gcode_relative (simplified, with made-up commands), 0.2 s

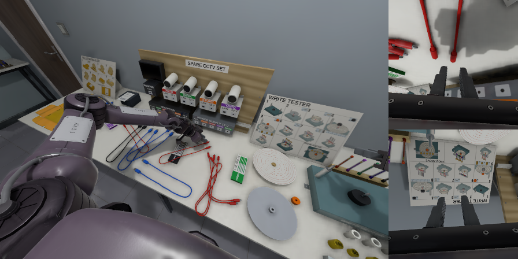R 553 -361 315, 76 20 -62, -26 97 0, 26. L 612 182 52, 46 -46 -76, 71 71 0, 21. Base. Head 24 46. Camera 128 32 658, 63 28 -72, 41 -91 0

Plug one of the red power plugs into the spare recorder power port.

T2 G91 G1 X4.7 Y-4.5 Z-13.1 A0.5 B0.2 C0.5 S20.7
